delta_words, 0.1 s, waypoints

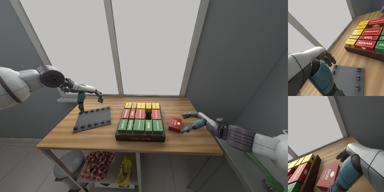R 251 456 417, -75 58 31, 38 0 92, 112, tips 21 -8 153, 30 124 155, 6 125 155. L -332 374 489, -1 100 0, -53 -1 -85, 104, tips 21 5 153, 30 -120 154, 6 -120 154. Base. Head 2 32. Camera 1425, 0 53 85, 100 0 0

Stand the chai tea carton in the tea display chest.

R left 10 down 10 away 5 ccw 1 close 6t500506501i500496501m500498500 L down 1 open 1t500500500i500501500m500500500 B500500500 E497501
